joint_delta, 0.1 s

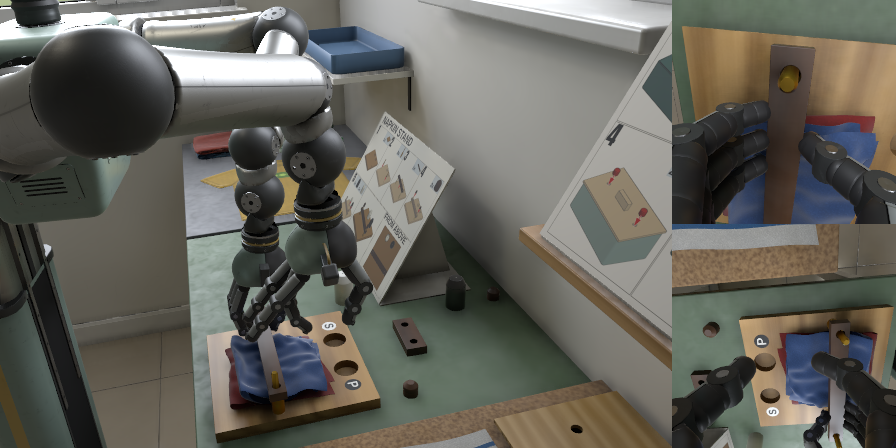R joints 121 59 -123 126 -76 9 -32, 424 -298 191, 0 0 -100, -99 -10 0, 41, tips 0 -30 145, 23 102 129, 0 28 147, -23 102 129. L joints 97 -10 -113 102 -62 6 28, 326 -116 72, -9 -2 -100, 99 12 -10, 20, tips 0 19 144, 23 -18 146, 0 -18 146, -23 -18 146. Torso joints 741. Base. Camera 377 -990 662, 9 90 -43, 99 -12 -6

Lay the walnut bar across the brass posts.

R500500500500500500500501t500499500i500499500m500500500r500500500 L495499495496503496498485t500472487i500516494m500515494r500517493 B500500500
